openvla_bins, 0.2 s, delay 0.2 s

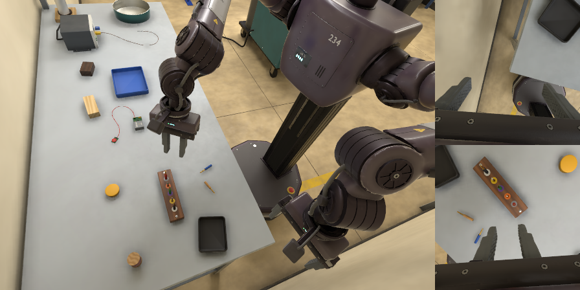R -115 13 603, -15 72 68, -96 -27 7, 32. L 164 204 494, -13 57 81, -53 -74 43, 110. Camera 637, 13 -57 -81

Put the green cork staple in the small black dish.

124 148 120 127 113 111 75 128 128 128 128 128 128 255
